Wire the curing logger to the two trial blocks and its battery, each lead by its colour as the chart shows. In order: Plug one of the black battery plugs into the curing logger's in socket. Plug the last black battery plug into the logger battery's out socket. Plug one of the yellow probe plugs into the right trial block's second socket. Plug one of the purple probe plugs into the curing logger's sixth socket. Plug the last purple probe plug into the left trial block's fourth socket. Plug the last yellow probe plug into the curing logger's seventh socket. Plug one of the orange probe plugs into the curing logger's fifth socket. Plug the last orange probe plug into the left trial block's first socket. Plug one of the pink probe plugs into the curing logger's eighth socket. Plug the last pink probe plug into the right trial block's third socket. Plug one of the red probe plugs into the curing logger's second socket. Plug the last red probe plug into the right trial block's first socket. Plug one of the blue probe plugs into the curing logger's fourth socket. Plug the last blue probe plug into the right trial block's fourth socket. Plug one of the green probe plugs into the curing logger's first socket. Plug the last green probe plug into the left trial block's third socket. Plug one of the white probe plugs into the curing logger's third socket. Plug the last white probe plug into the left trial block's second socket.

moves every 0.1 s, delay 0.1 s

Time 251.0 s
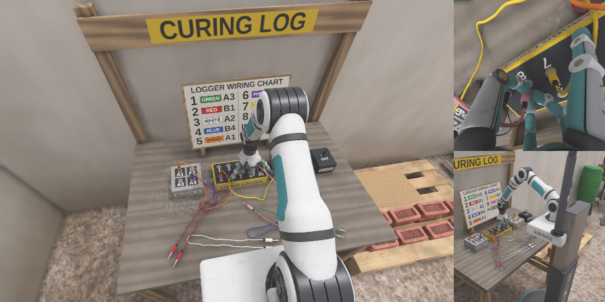C549 R530722410505600501476500597008t500487633i600467639m506506630r494512634l404469642e533577349

R504486498500500504500t500494500i511497491m505509503r494503499
R504483498499500503500t500494501i509497492
R502484499499500502500t500498500i507498493m502503501l496498497
R500491499r500500501
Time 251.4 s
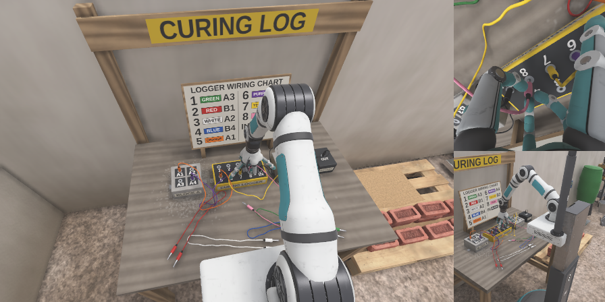C549 R531717409501600501476500597020t500481632i612464630m510514632r489515632l389464631e535574347

Rt500501500
Ri504499496
R501499499t500501500i502499498m499499500r501499500
Rt500505500i500500499m497496500r503496500
